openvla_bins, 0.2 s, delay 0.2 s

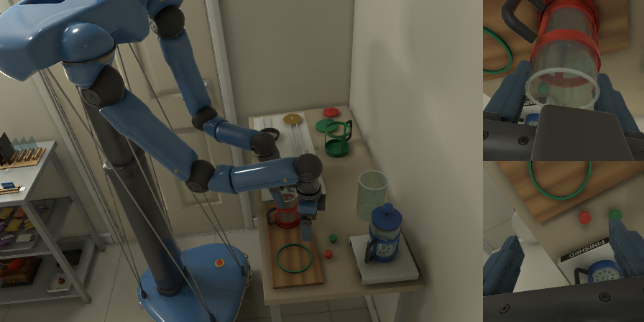R 203 188 1226, 12 77 63, 26 -64 72, 94. L 154 123 1422, 37 79 48, 47 -61 64, 72. Base. Camera 1136, -12 -77 -63

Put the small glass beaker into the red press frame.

128 128 128 128 128 128 255 128 128 128 128 128 128 227 128 128 128
